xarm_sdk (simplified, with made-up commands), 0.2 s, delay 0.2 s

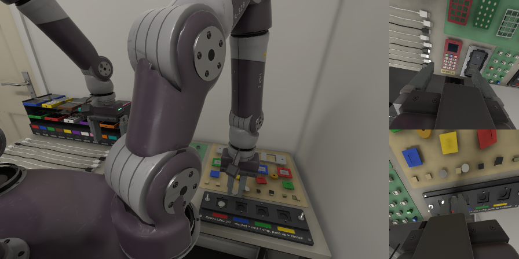R 291 -316 50, 1 1 -100, -3 -100 -1, 19. L 332 92 144, 0 0 -100, 0 -100 0, 94. Base. Camera -128 -286 438, 88 19 -44, 22 -98 1
right.set_servo_cartesian([291.4, -315.8, 50.4, -179.5, -0.3, -1.6])
right.set_gripper_position(171)
left.set_servo_cartesian([331.7, 92.2, 143.5, -180.0, 0.2, 0.0])
left.set_gripper_position(850)
base.move(0.0, 0.0, 0.0)

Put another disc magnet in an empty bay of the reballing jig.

right.set_servo_cartesian([266.1, -337.2, 33.8, -179.8, 0.1, -1.6])
right.set_gripper_position(145)
left.set_servo_cartesian([331.7, 92.1, 143.5, -179.9, 0.1, 0.0])
base.move(-0.2, -0.1, 0.0)
